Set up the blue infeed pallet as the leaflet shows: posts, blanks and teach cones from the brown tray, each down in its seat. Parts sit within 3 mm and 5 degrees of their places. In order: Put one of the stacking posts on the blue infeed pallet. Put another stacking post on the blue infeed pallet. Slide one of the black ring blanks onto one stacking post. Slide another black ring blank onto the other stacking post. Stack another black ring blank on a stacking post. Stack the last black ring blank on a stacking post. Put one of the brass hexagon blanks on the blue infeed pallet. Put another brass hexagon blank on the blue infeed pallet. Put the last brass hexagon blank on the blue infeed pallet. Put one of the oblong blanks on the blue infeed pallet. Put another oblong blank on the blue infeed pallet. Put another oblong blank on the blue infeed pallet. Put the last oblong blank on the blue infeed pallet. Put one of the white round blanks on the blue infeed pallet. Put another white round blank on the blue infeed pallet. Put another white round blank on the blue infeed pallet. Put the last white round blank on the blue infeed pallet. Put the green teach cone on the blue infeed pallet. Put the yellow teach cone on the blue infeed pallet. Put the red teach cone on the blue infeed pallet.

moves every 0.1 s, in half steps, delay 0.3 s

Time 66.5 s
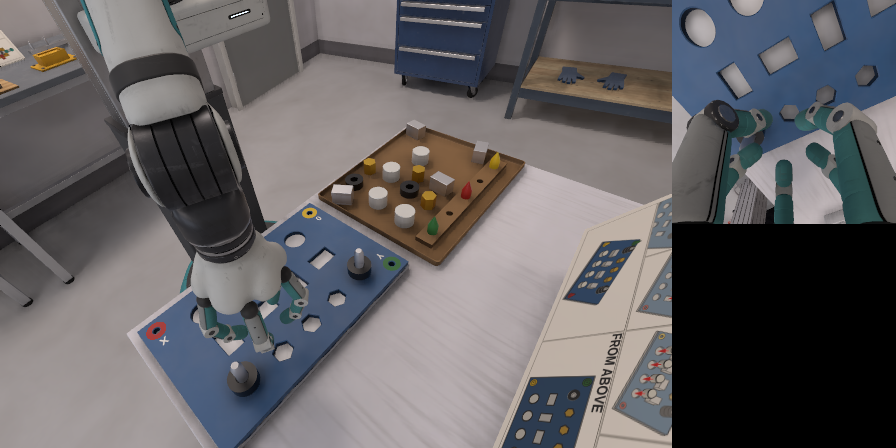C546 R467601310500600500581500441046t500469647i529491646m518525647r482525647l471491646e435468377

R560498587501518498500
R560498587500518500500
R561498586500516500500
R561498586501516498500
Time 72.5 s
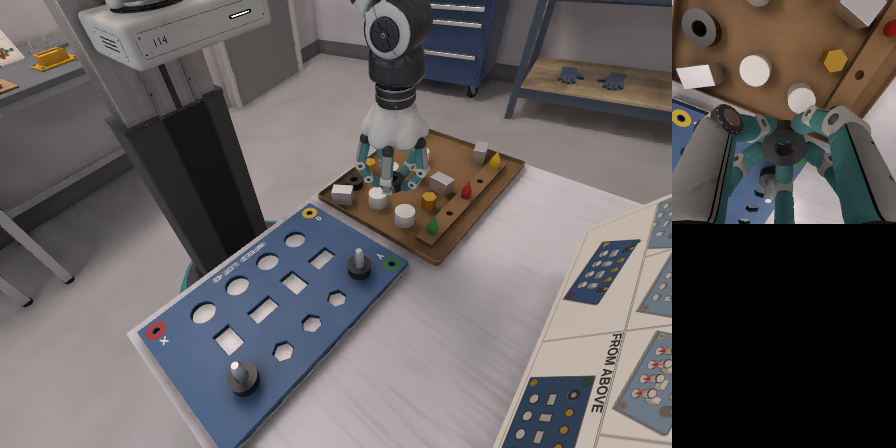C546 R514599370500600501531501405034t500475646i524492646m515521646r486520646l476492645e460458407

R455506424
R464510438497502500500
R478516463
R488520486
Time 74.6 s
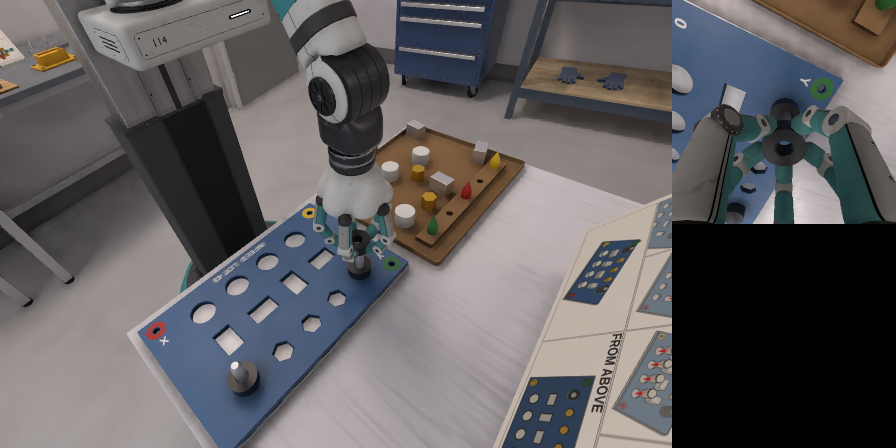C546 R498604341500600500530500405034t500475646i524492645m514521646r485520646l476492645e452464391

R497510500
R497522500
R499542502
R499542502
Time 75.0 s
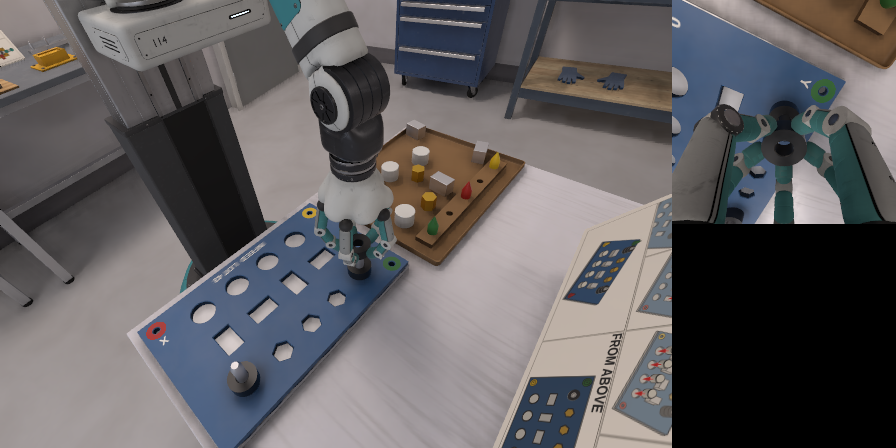C546 R498607341500600500530500405034t500475646i524492645m515521646r485520646l476492645e453466390

R497526500
R497510500
R497502500
hold
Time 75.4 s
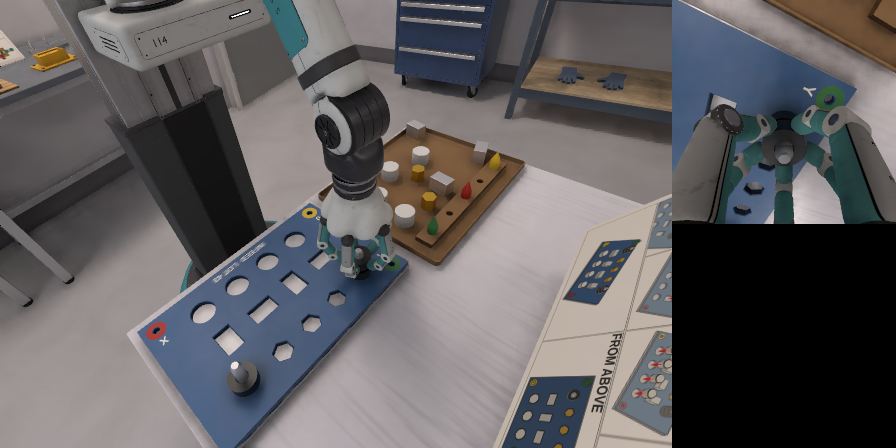C546 R498615341500600500530500405034t500475646i524492645m515521646r485520646l476492645e455471388

hold
Rt500513494i484507492m490484491r510485491l517506492
Rt500500501i499500500m500499500r500499500l501500500
Rt500499500i501500500m500501500r500501500l499500500
hold
Rt500500499i500500499m500500499r500500499l500500499
Rt500499499i500500499l500500499
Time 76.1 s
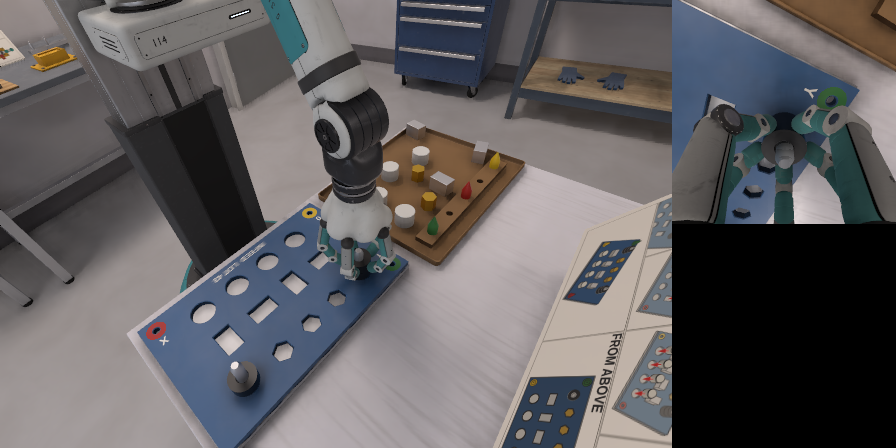C546 R498615341500600500530500405037t500474646i525492646m515522647r485521646l475492646e455472388

Rt500498500i502499500m502501500r499501500l498499500
Rt500497500r499501500l498499500
Rt500498500i502500500m502502500r498501500
Rt500499500i501500500m501501500r499501500l499500500
R499490502m501501500r499502500
R498480499t500499501i501500501l499500501
R498464499
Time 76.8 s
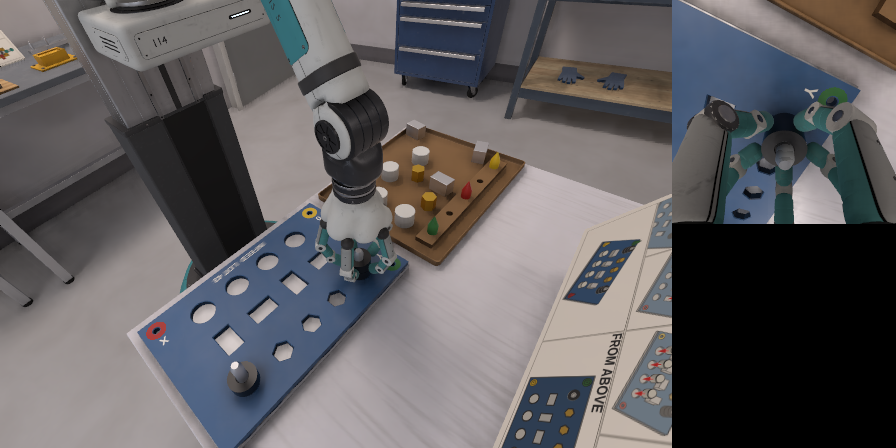C546 R498616341500600500530500405043t500470646i528491646m518524646r483523646l472491646e455472388

R497452500i501500501m500501501r499501501
R499450512500496500500m500501500
R497460530500490500500
R498470553502484501500
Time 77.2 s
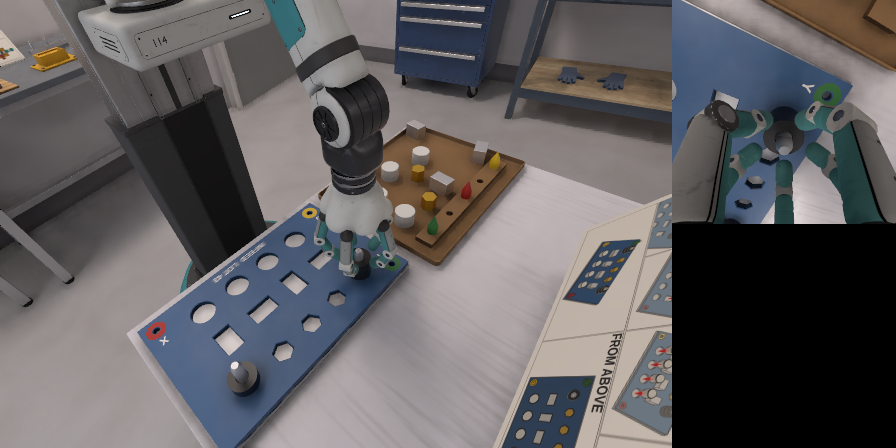C546 R498611341500600500530500405045t500469646i529491646m518524646r482525646l471491646e454469389

R498480576502478501500
R499486592500474500500
R498492599501470498500
R499496602501470498500
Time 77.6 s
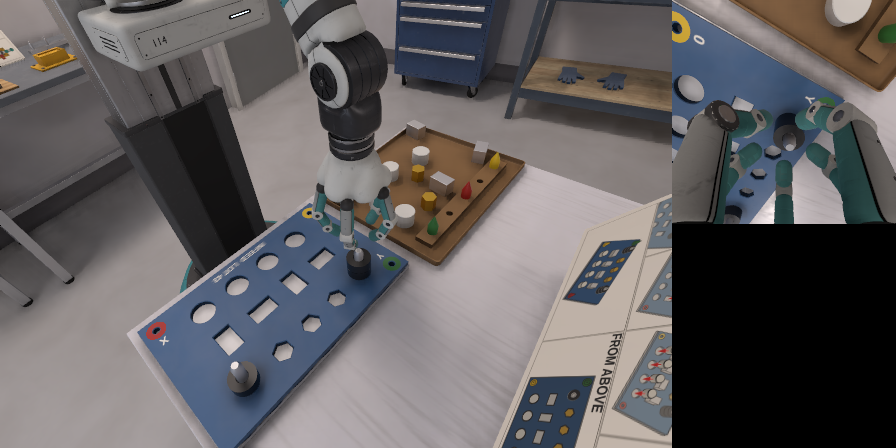C546 R498603347500600500537500407046t500469647i529491647m518525646r481526647l471490647e452461394

R498498599500470500500
R498500599502470501500
R497506600502470501500
R497514598501470498500
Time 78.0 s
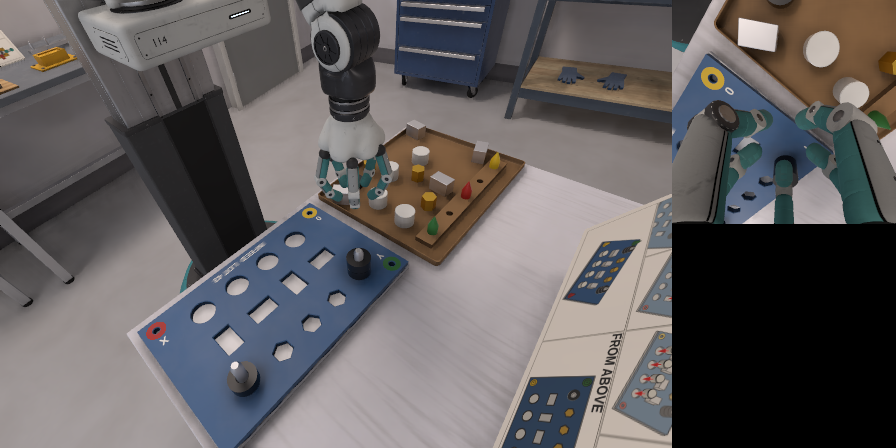C546 R498601372500600499559499419046t500469647i529491647m518525646r481526647l471490647e454453404

R498522596501472498500
R498532583502476501500
R498544563502480501500
R497546538501488498500
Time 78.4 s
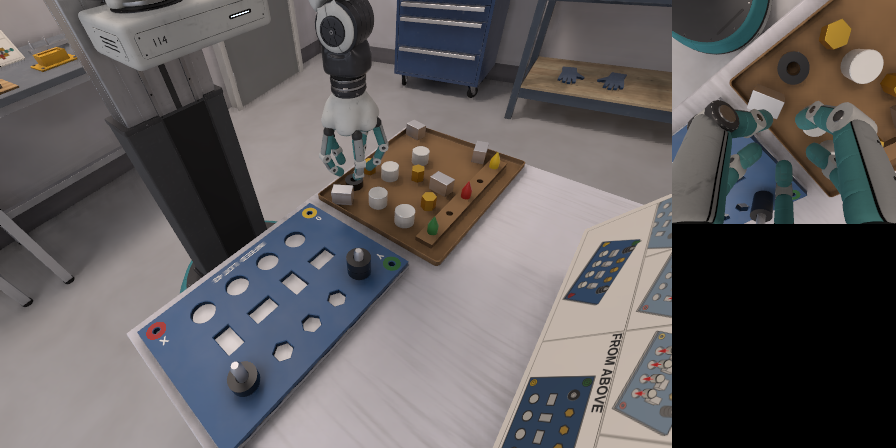C546 R498603394500600499576499435046t500469647i529491647m518525646r481526647l471490647e457450415

R497536518
R496522505501498498500
hold
hold
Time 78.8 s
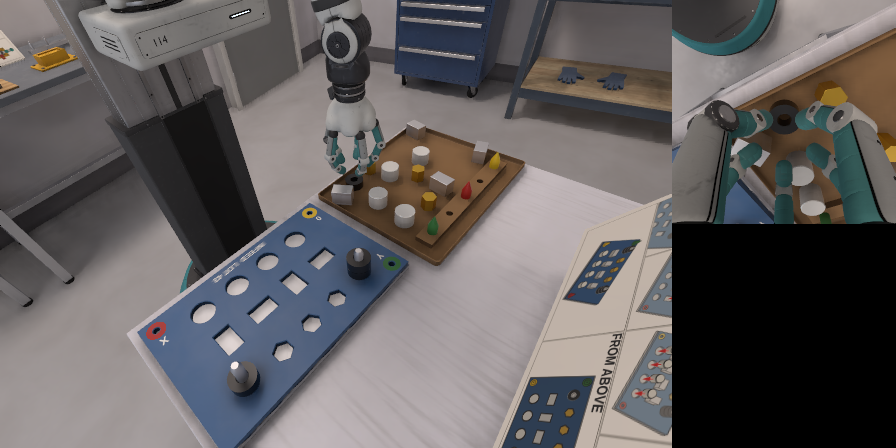C546 R498613406500600500583500445046t500469647i529491647m518525646r481526647l471490647e464454420

hold
hold
R498508499
R498520499
R497530498
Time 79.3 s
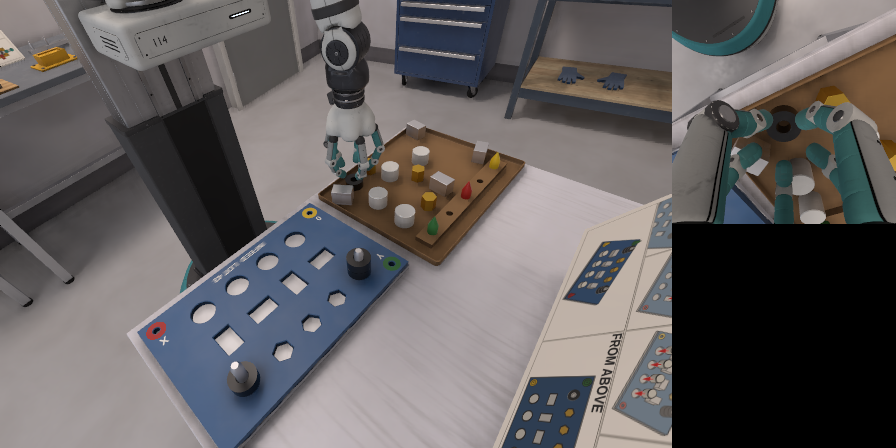C546 R498615406500600500584500445046t500469647i529491647m518525646r481526647l471490647e465456420

R498534499
R497532500
R497524500l499500500
R497512500t500498500
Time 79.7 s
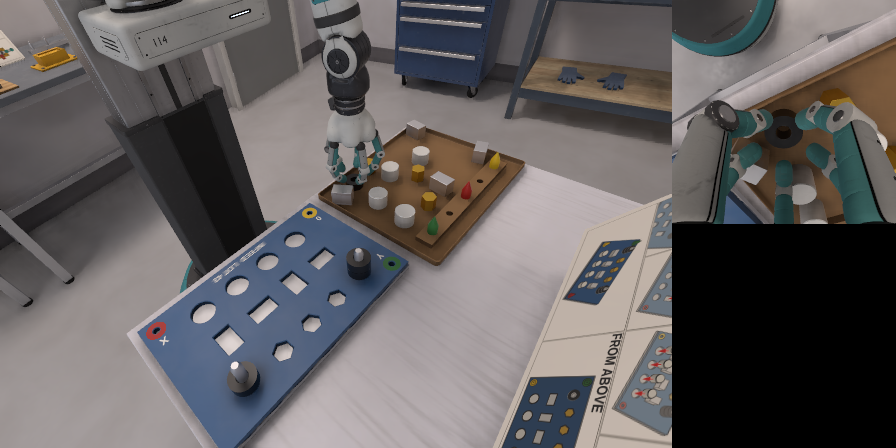C546 R498619406500600500584500445046t500469647i529491647m518525646r481526647l471490647e468460418

hold
Rt500495502
R496500499t500494502
Rt500497502i498500500m500499500r502498500l500501501
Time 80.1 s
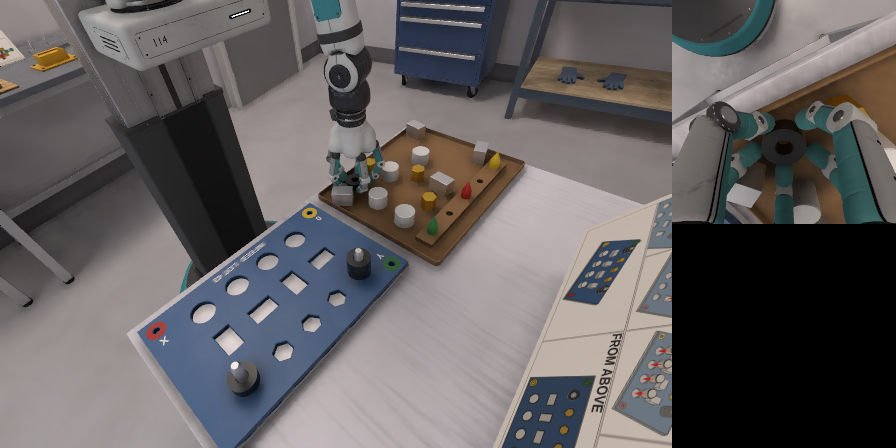C546 R498624406500600500584500445044t500472645i529491647m518525646r481526647l472490646e471464417

Rt500502502i495501500m498496501r503495500l503502501
Rt500502501m498496500r503495500l504502500
Rt500504501i495502500m497496500r504495500l505502500
Rt500500499i499500500m496495500r501499500l505502500
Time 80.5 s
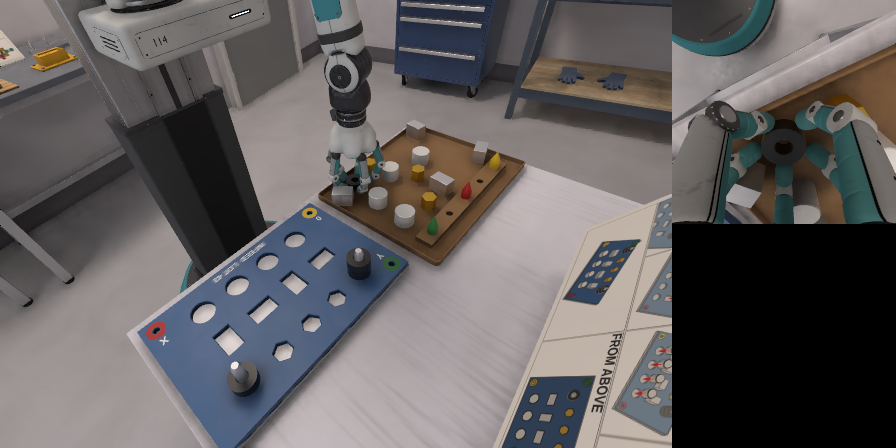C546 R498625406500600500584500445044t500471646i529491647m518525646r482525647l472490646e471464417

Rt500504498i493502497m496495497r505493496l506502497
Rt500514493i480507489m488484489r513482488l518506489
Rt500523488i469511480m481475480r520473480l529510480
R497496500t500525486i466512477m480472478r521471477l532512478
R497484500m480473479
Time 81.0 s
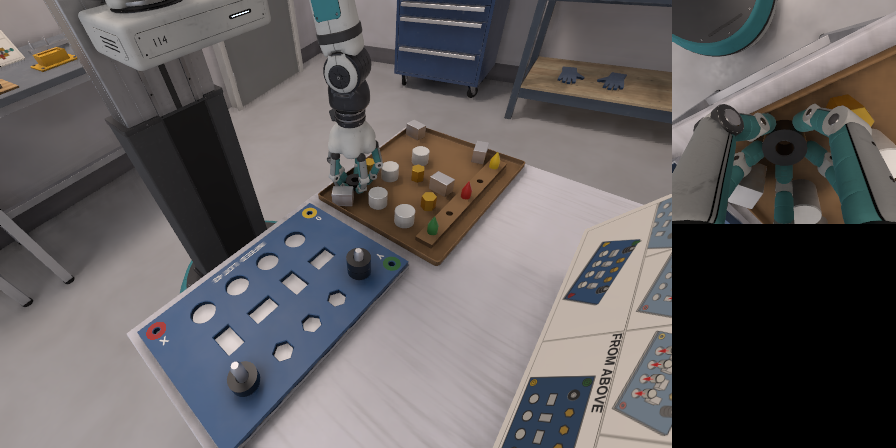C546 R498625406500600500584500445038t500474646i526491647m516522648r484522648l475492647e471464417

R497468498i467510478m481473479
R492446487
R487430470
R477430448
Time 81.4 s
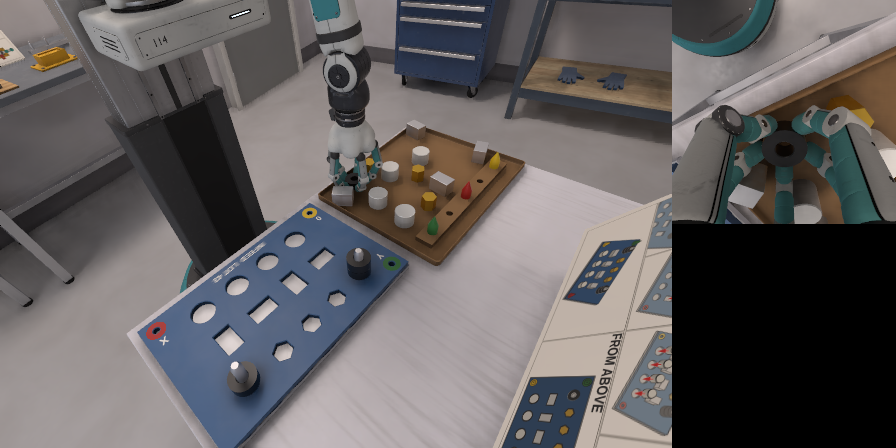C546 R498624406500600500584500445034t500476646i525492646m515521646r485521646l477492646e470463417

R470436427
R465450414
R462464407
R460474403
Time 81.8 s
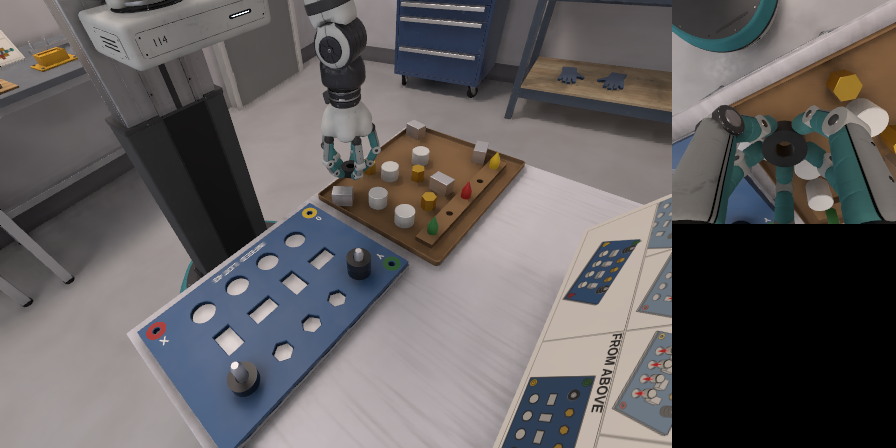C546 R496612401501600500584499446034t500476646i524492646m515521646r485521646l477492646e461453416

R459480402499500502500
R460486400
R460490400
R458494399
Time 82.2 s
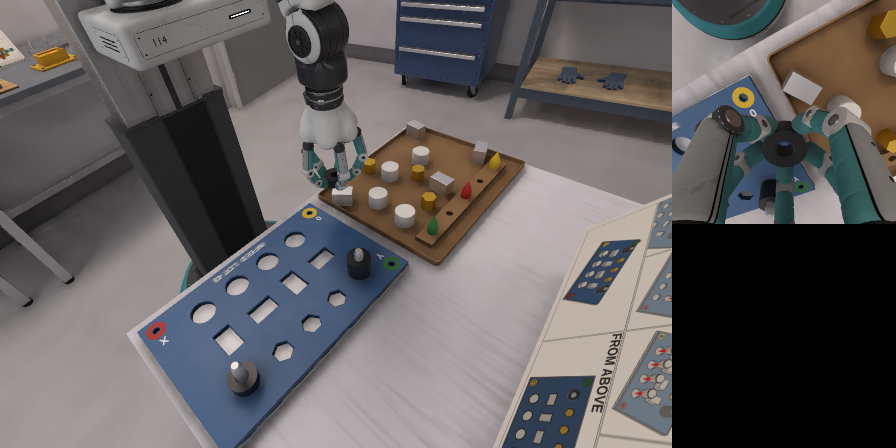C546 R488602379501600501584500446034t500476646i524492646m515521646r485521646l477492646e450448408

R457494400
R459496402
R460498400
R460500400
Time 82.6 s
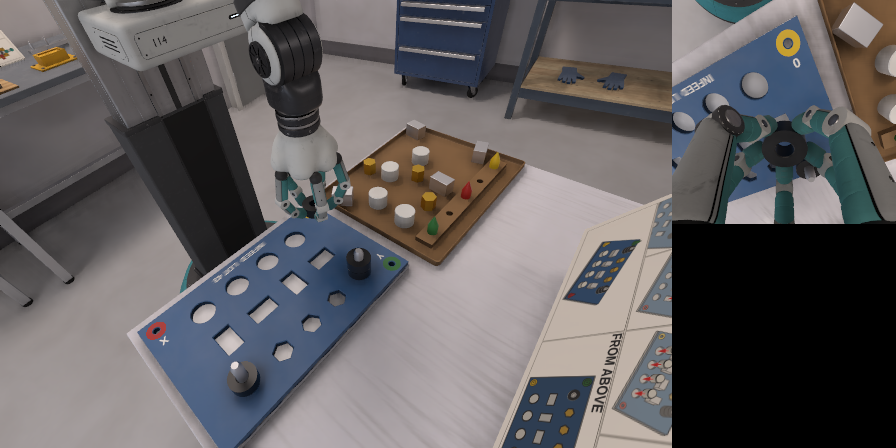C546 R479599356500600501584500446034t500476646i524492646m515521646r485521646l477492646e443450397

R460498400i467509478m482472479r519470478l531513479
R459498402
R459498402
R460500403
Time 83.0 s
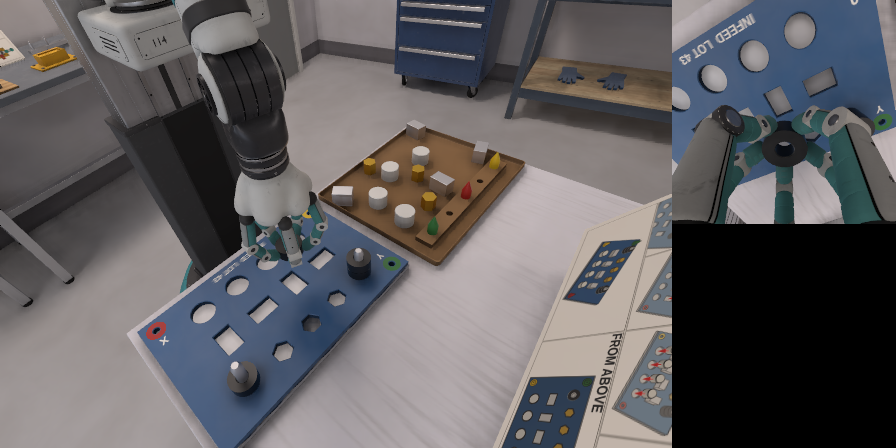C546 R470599334500600501584500446034t500476646i524492646m515521646r485521646l477492646e437456387

R462502404
R466506415
R472510431
R481514458
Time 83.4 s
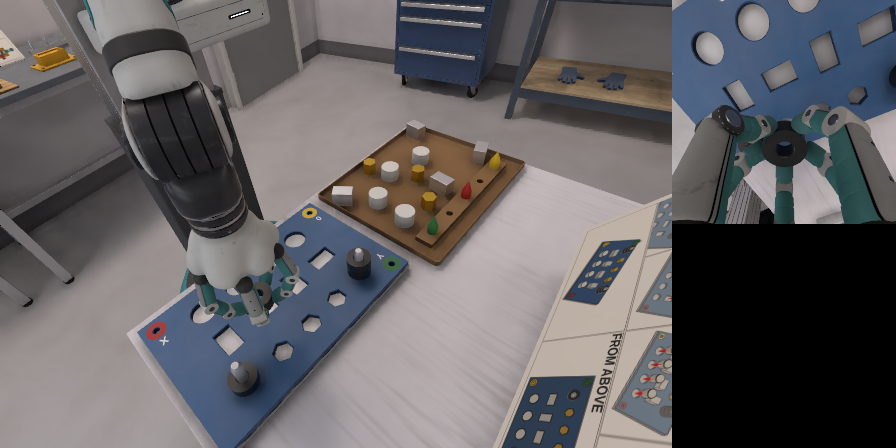C546 R462599311500600501584500446034t500476646i524492646m515521646r485521646l477492646e432465377

R490518483
R498512496
hold
hold
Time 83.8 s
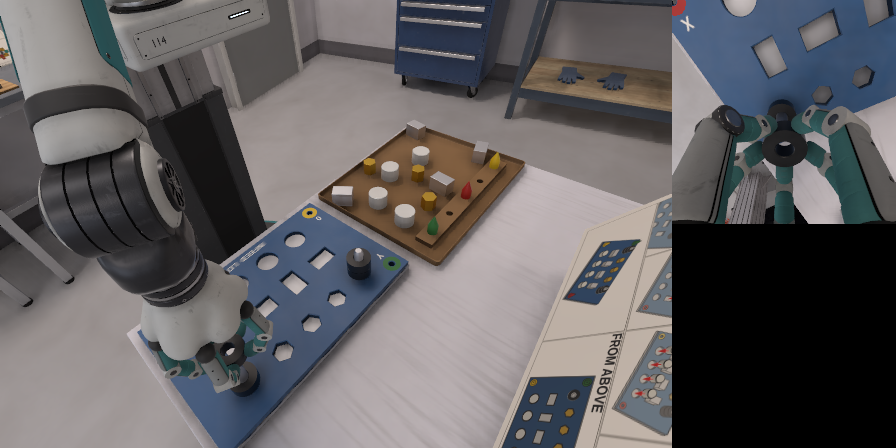C546 R456602296500600501584500446034t500476646i524492646m515521646r485521646l477492646e428475370

hold
hold
R499502502
R499508502
